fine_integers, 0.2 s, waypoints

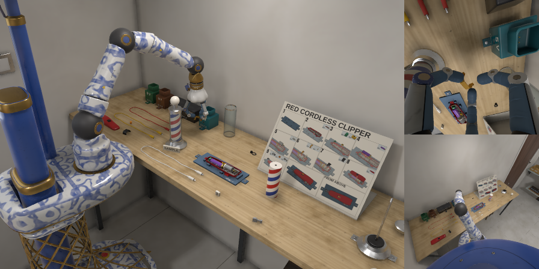R 570 -24 108, 7 -3 -100, 79 -61 7, 29, tips 0 -24 132, 17 10 131, -20 12 133. Base. Camera -342 -1126 872, 55 65 -52, 77 -64 1
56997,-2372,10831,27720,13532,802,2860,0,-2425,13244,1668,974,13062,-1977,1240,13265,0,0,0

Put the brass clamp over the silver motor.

55910,-15068,10818,31055,2704,578,1353,0,-2200,13126,1704,994,13055,-1699,854,13072,-5,55,1
